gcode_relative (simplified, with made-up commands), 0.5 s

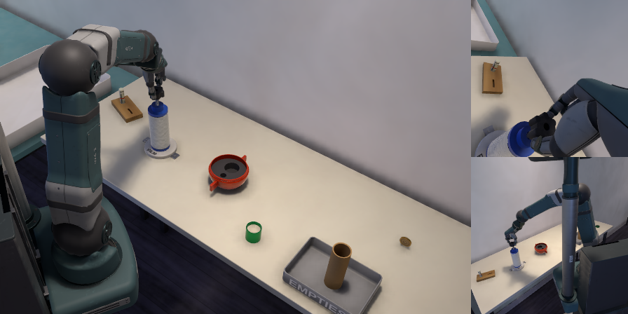R 360 427 217, 0 0 -100, 60 80 0, 19, tips 15 23 124, 15 69 125, 7 45 63. Base. Camera 29 -733 1050, 34 66 -67, 91 -42 4

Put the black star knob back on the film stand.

G91 G1 X0.0 Y-0.3 Z-11.2 A0.0 B0.0 C0.0 S3.4
